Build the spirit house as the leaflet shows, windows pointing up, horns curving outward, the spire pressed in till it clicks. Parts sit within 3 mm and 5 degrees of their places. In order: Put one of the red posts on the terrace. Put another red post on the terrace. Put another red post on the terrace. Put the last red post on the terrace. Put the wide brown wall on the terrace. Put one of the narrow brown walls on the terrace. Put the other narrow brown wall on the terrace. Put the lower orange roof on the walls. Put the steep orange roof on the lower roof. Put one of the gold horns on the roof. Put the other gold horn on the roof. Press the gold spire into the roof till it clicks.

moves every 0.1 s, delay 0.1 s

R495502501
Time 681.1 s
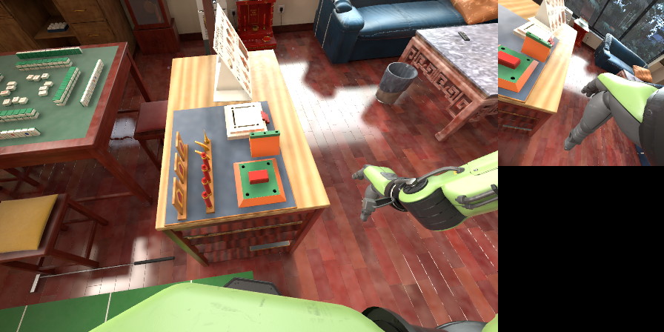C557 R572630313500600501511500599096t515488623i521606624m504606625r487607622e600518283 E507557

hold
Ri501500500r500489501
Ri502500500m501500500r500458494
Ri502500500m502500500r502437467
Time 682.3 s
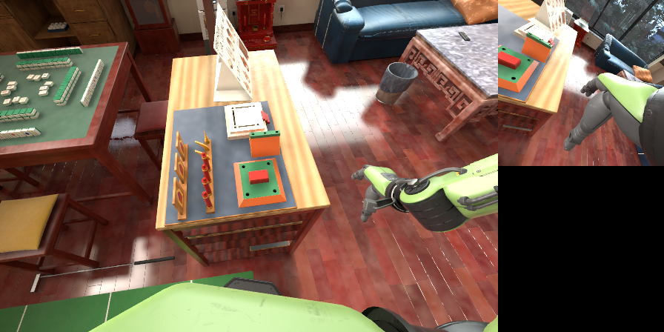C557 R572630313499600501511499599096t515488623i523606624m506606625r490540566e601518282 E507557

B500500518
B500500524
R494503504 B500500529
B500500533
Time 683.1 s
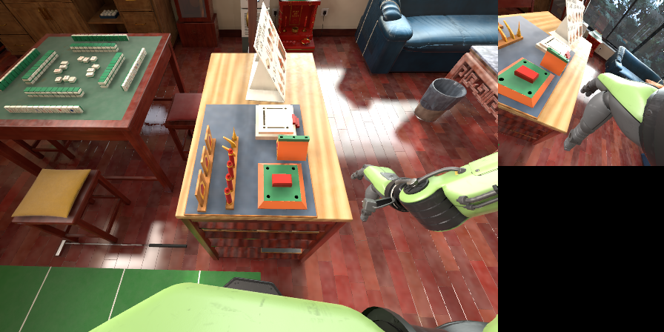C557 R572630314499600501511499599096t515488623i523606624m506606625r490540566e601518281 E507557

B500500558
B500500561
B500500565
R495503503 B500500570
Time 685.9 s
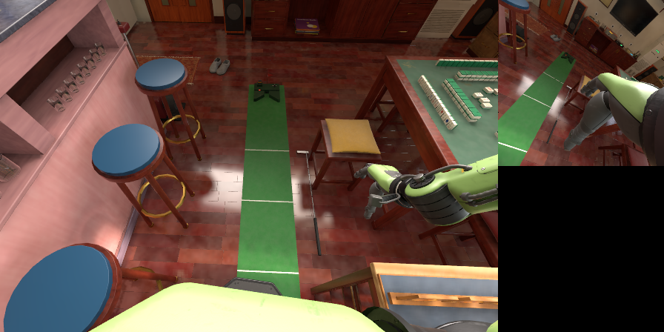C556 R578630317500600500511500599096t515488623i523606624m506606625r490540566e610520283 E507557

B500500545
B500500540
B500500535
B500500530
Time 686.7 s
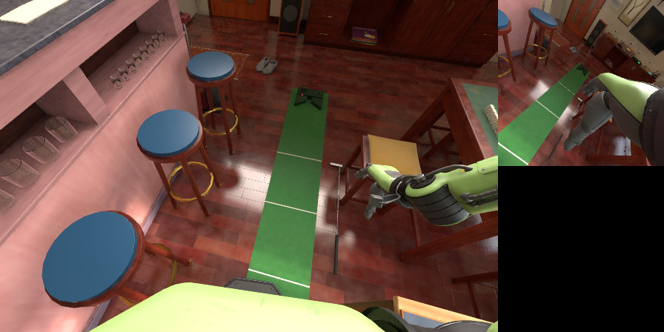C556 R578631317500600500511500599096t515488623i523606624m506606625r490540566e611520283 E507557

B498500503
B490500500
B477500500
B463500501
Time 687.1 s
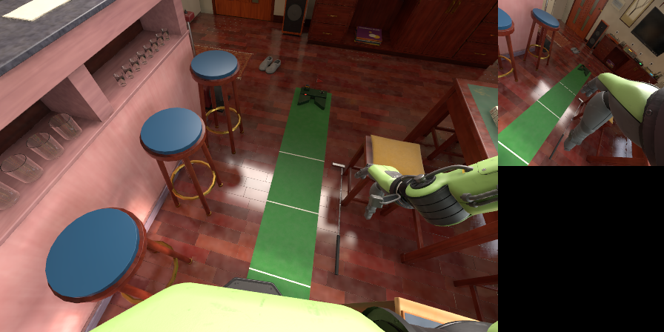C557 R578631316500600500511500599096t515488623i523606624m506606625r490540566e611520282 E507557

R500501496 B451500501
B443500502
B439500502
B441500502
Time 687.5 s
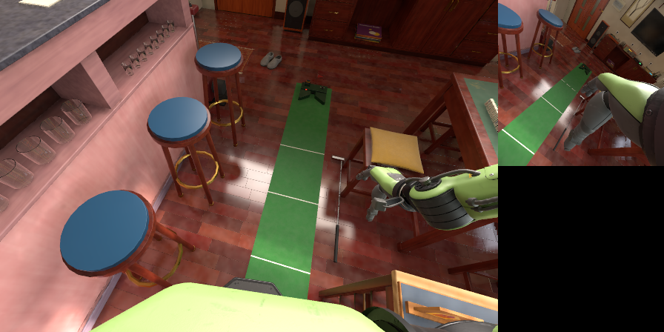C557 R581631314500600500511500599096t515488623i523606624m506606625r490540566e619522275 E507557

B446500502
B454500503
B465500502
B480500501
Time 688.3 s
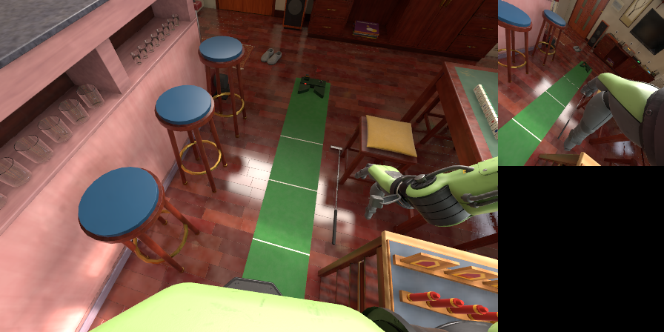C557 R579631316500600500511500599096t515488623i523606624m506606625r490540566e612520280 E507557

R503503496501501501500 B500500447
B500500438
R500503502 B499500431
B500500428
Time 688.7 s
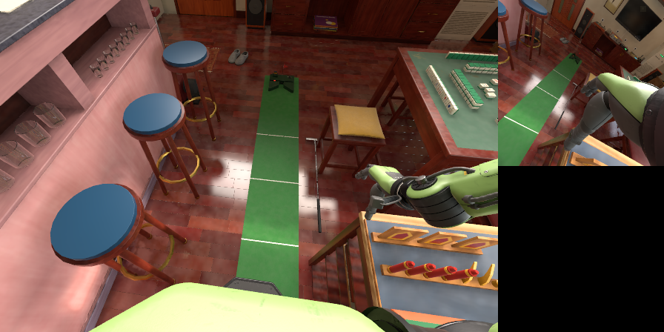C556 R578631317499600501512499599096t515488623i523606624m506606625r490540566e609521286 E507557

R497504505 B500500427
B500500429
B500500434
B500500442
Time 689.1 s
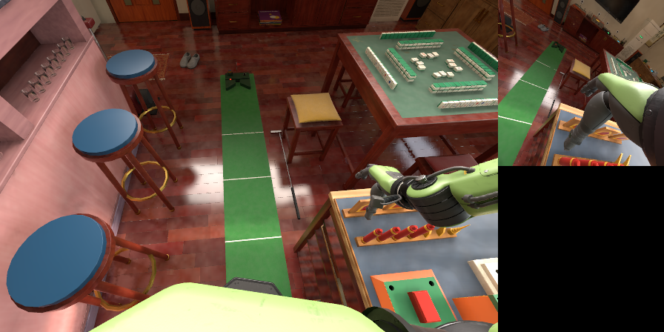C556 R579631317499600501512499599096t515488623i523606624m506606625r490540566e610521285 E507557

B500500453
B500500466
B500500481
R498504504
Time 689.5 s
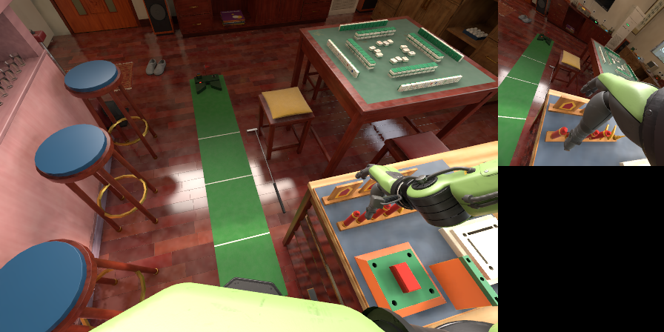C556 R579631317499600501512499599096t515488623i523606624m506606625r490540566e611521282 E507557

R497504504
hold
hold
R499503502
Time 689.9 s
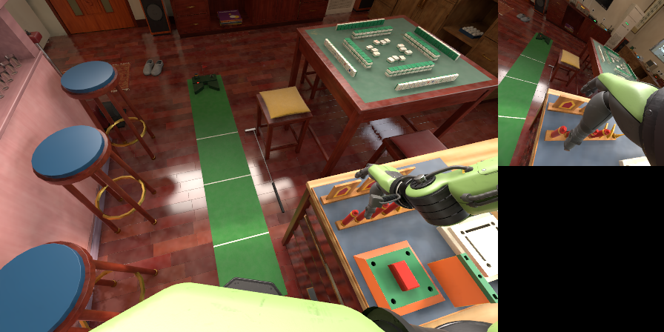C556 R578631317499600501512500599096t515488623i523606624m506606625r490540566e611520283 E507557

hold
hold
hold
hold
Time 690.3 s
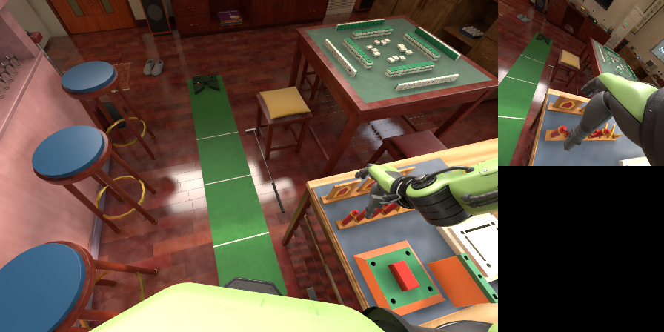C556 R579630317499600501512499599096t515488623i523606624m506606625r490540566e611520282 E507557

E488498
E464494
E432489
E399484
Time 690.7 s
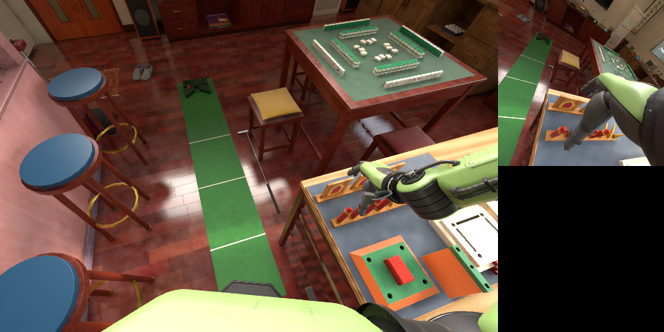C556 R572631323499600501504499600096t515488623i523606624m506606625r490540566e607520291 E503556

E373480
E356478
E351477
E359478
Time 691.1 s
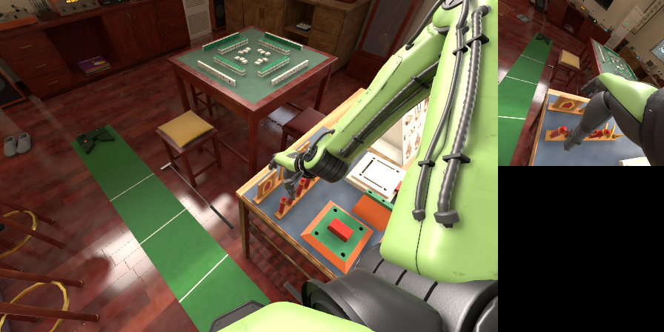C551 R516632345499600500452499588096t515488623i523606624m506606625r490540566e562522335 E472551

E377481
E405485
E440491
hold
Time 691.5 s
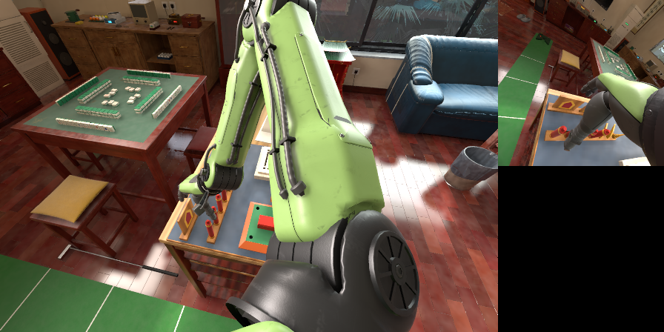C546 R458634336499600500415499553096t515488623i523606624m506606625r490540566e504523350 E442547

hold
hold
hold
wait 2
R496505499498497499500t500502501i500496501m500498500
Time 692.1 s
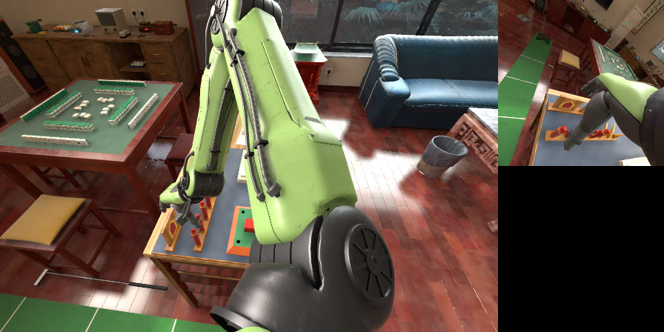C546 R451634332499600500412499547096t515488623i523606624m506606625r490540566e495524350 E439546

R494506498496493498500t500510501i500486501m500489500
R493506498495487497500t500511501i501486501m500488500
R492506497493483497500t500514501i501489500m500488500
R491504496491479497500t500512500i500489500m500488500
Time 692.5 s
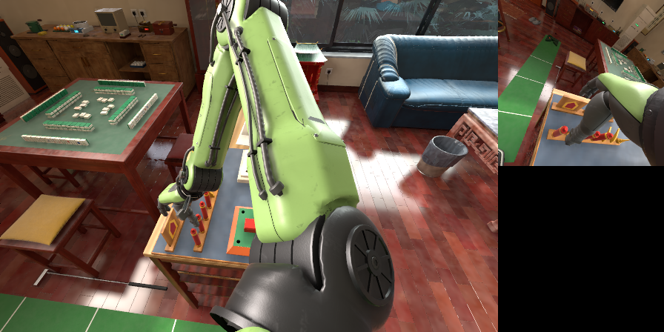C546 R451634332503600494406505534081t515498624i524592626m506596625r490540566e501523351 E438546

R491501496491475498500t500512500i500489500m500488500
R492497497491473500500t500512500i500489500m500488500
R493493497491472501500t500511500i500488500m500488500
R494489498492471503500t500510500i500488500m500488500
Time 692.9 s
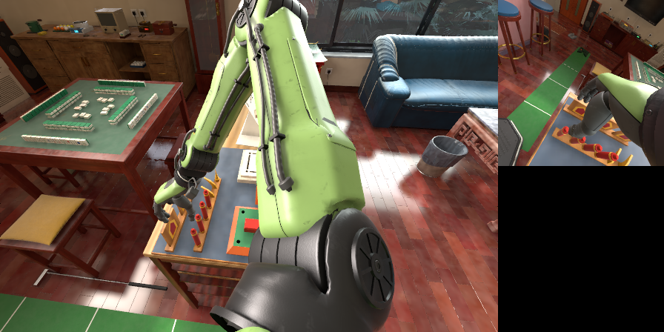C546 R450632330509598484400509501055t515511625i524580626m506583625r490540566e506524352 E438546

R496486498492470504500t500509500i500494500m500489500
R497483500493469505500t500508500i500496500m500495500
R498480501493469506500t500503500m500496500
R498479501494472505500m500499500
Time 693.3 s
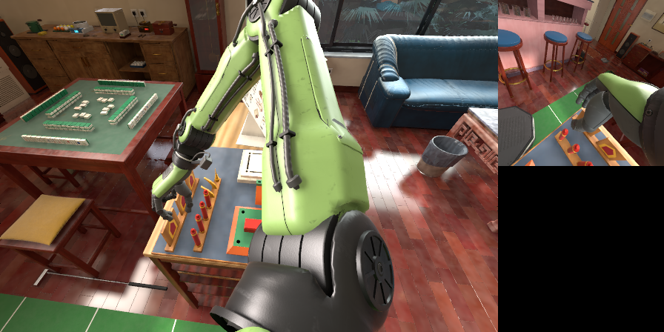C546 R452623330511597478410501457032t515522625i524570626m506569625r490540566e510522352 E438546

R498482502495475504500t500505499i500496499m500496499r500500499
R496487502496480503500t500502500i500499500m500499500r501500500
R493492501498487502500r501500500
R490498501499493500500m500501500r500500501
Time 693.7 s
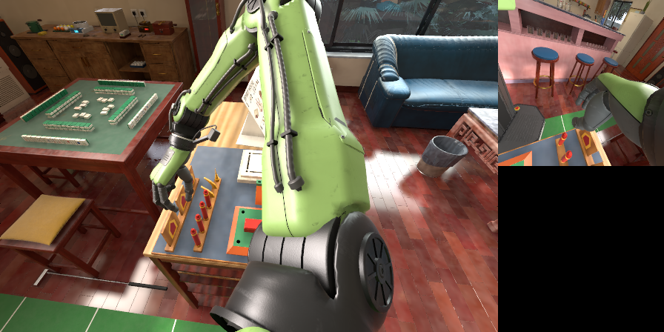C546 R457612331513596476433491426026t515526624i524567625m506567625r490540566e508519350 E438546

hold
hold
hold
R488506500
R488511500e502505499
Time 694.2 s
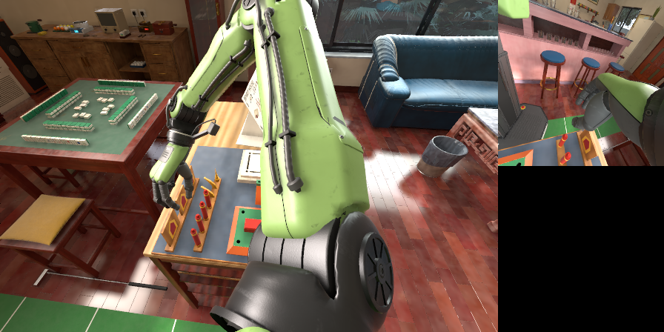C546 R457611331514596476436491424027t515525625i524567626m506567625r490540567e507518350 E438546

R487519501e502513499
R487526501e502520499
R487530501e502522500
R487533501e501523500
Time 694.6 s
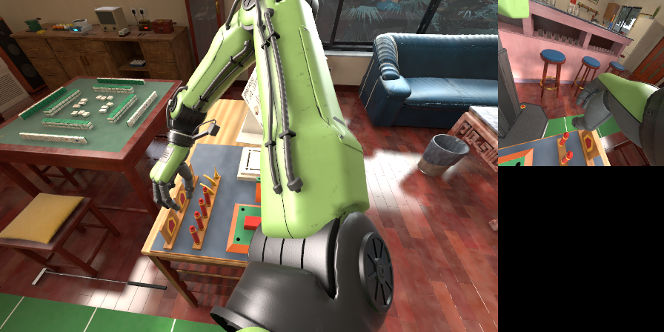C546 R457612330514596476436491424027t515525625i524567626m506567625r490540567e508518350 E438546

R487532501e501523500
R487528501e502521500
R487526501e502520499
R487528501e502521500
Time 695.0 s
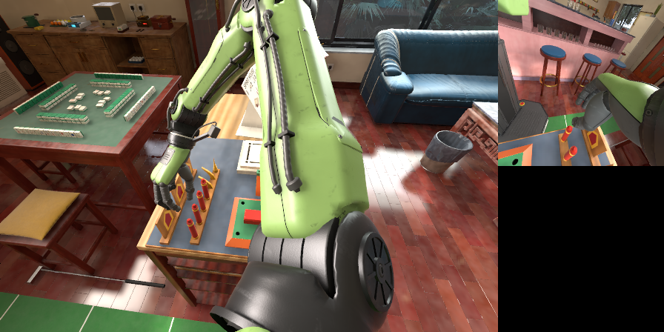C546 R457613330514596477436491424027t515525625i524567626m506568625r490540567e507519350 E438546

R488528501e502521500
R488527500e502521500
R487525500e502520499
R487520501e503517498
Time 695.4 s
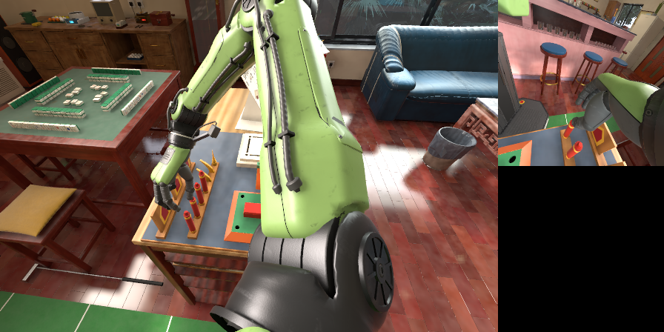C546 R457613330514596477436491424027t515525625i524567626m506568625r490540567e508519350 E438546

R488513501
hold
hold
hold
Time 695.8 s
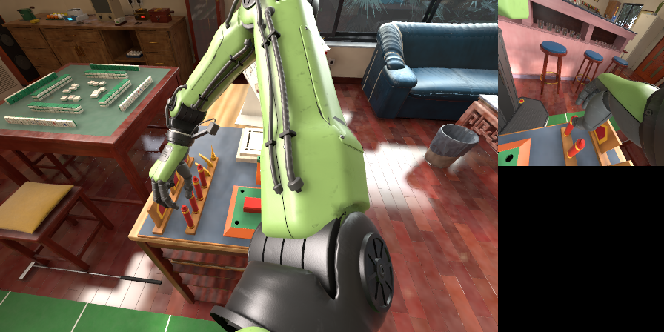C546 R457611330514596476436491424027t515525625i524567626m506568625r490540567e508518349 E438546

hold
R489515501501501501500
R489525500503502502500
R490531499505503502500
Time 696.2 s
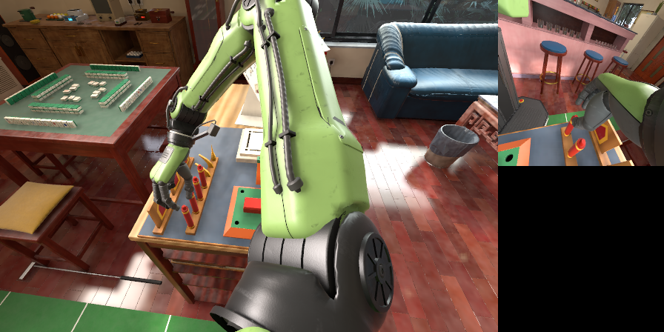C546 R457613331513596477436491424027t515525625i524567626m506568625r490540567e508519350 E438546

R490533499507504502500
R490531499508503502500
R491529499507503502500
R490523499506502502500
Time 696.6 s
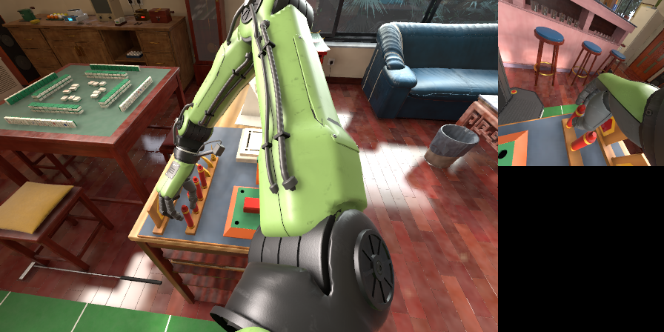C546 R457624330509599486432496427027t515525625i524567626m506568625r490540567e507523351 E438546

R491518499505502501500
R490512499
R490508500501500500500
hold
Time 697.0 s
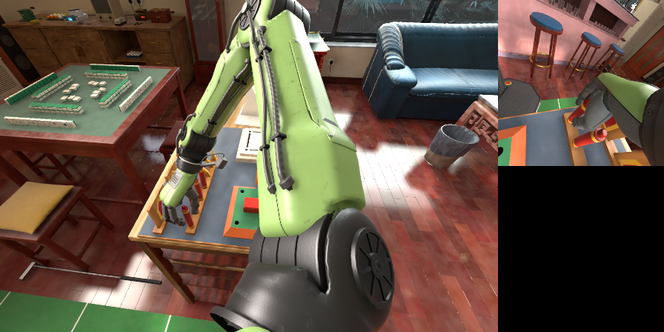C546 R457630330507599492430500429027t515525625i524567626m506568625r490540567e506524352 E438546

hold
hold
Rt500506500i500494500m500496501
hold
Rt500506500i500494500m500495500
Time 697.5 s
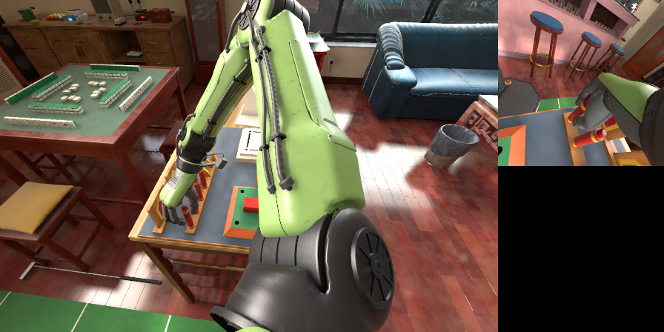C546 R457630330507599493430500428019t515529625i524563626m506565626r490540567e506524352 E438546

Rt500505500i500493500m500494500
Rt500505500i500494500m500494500
Rt500501500i500497500m500494500
Rt500503499i499496499m500498499r500500499
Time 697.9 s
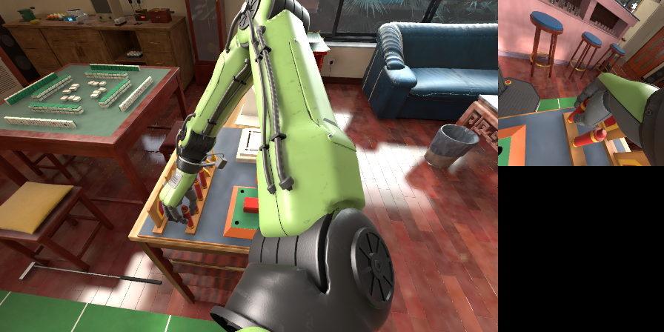C546 R457629330507599493430500428012t515532625i524559626m506559626r490540567e506524352 E438546

R491507500t501508497i499495498m500498498r500500498
Rt501508498r500500497
Rt501507498i499497499r500500497
R490502501499500499500t501506499i499496499r500500497
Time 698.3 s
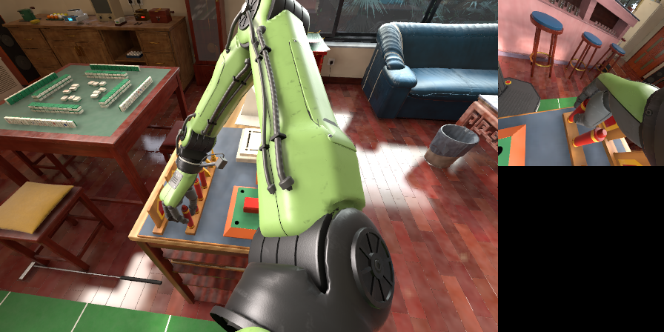C546 R457630330507599493430500428011t515533625i524558626m506559625r490540564e506524352 E438546

R488495502497499498500
R486485505494498496500
R486475508492498494500r500501499
R486464514490498492500
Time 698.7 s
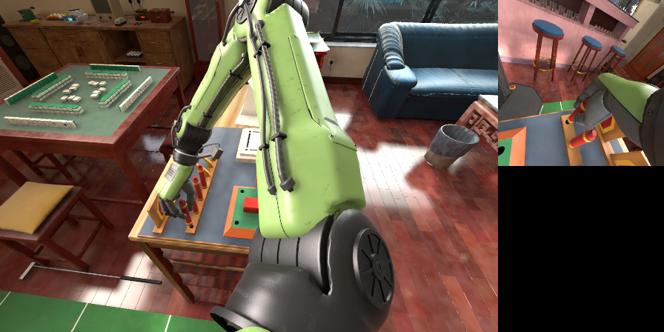C546 R456623332511598487432498427011t515532625i524558626m506559625r490540562e505522351 E438546

R488453521489499490500
R491447529489501489500r500500499
R495446535489504489500t501507498
R500448541490508489500
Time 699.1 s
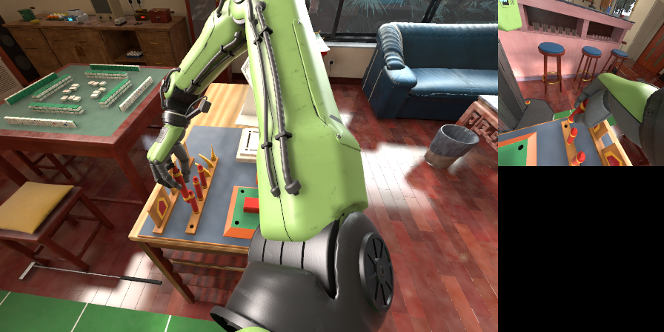C546 R457601341525593472431497428011t515532625i524558626m506559625r490541561e505516348 E438546

R506453548491511490500
R511459554492515491500
R517468559494519492500
R523480564496524492500
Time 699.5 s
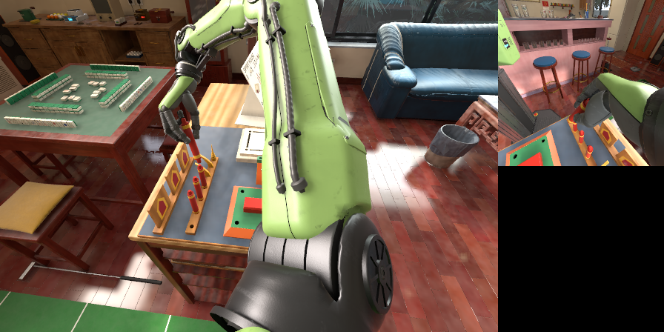C546 R466578362529584454416499446011t515533625i524558626m506559625r490541560e511518350 E438546

R529493566498528493500
R532505566500530494500
R535515565503532495500
R536523562505533495500
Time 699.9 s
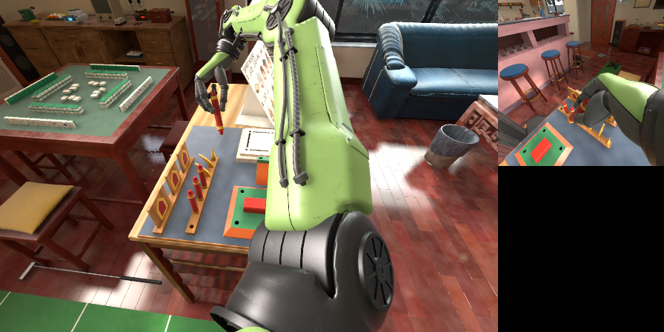C546 R482578386513582444401507487011t515533625i524558626m506559625r490541560e519529354 E438546

R537527560507533494500
R537529558509531494500
R539530556511531494500
R540530554512530494500
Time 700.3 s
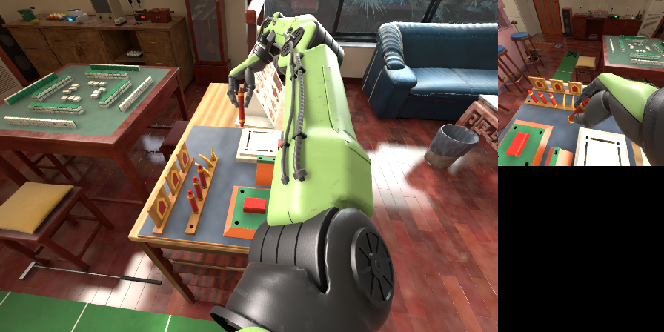C546 R495587405496587451405512529011t515533625i524558626m506559625r490541560e524537355 E438546

R542529553513529494500
R542527550514527493500
R540525545513524493500
R534522539513520493500
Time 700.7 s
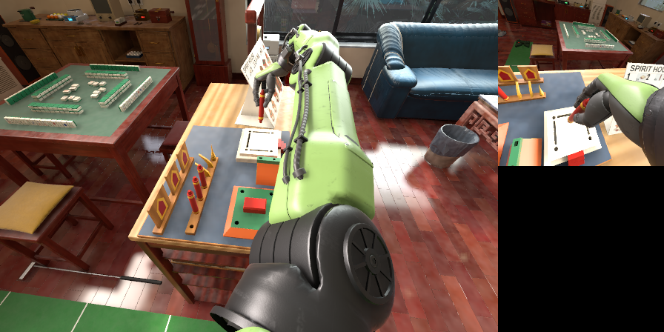C546 R514599427487595473429510569011t515533625i524558626m506559625r490541560e531547355 E438546

R529519534512516494500
R521518526509511495500
R511521516506506497500
R504525509504503499500
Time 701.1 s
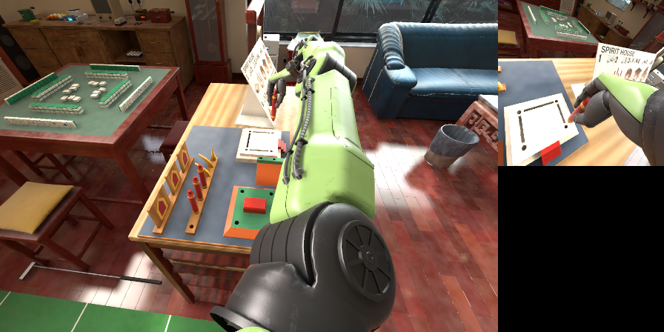C546 R524607436490599487442504581011t515533625i524558626m506559625r490541560e534550355 E438546

R500529505503502499500
R499529504502501499500
R499523504502501499500
R499515504
